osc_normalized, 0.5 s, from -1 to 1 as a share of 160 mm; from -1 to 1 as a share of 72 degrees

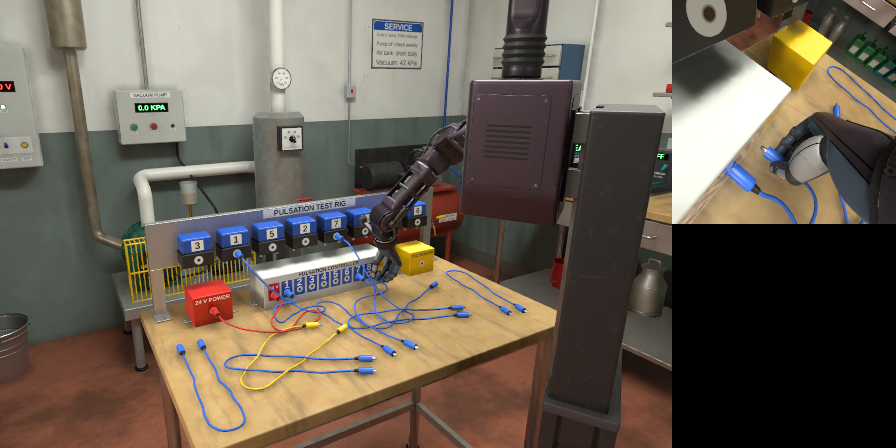R 449 -335 868, 36 23 -90, -39 -84 -37, 9, tips 13 29 104, 17 51 105, 3 50 106, -11 45 102, -23 46 92. Base. Camera -100 861 1414, 48 -83 -28, -87 -50 0

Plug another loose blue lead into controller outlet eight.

[0.078, -0.045, -0.001, -0.006, -0.003, 0.008, 1.00, 0.000, 0.000, 0.000, 0.000, 0.000, 0.000, 0.000, 0.000, 0.000, 0.000, 0.000, 0.000, 0.000, 0.000, 0.000, 0.000, 0.000, 0.000]
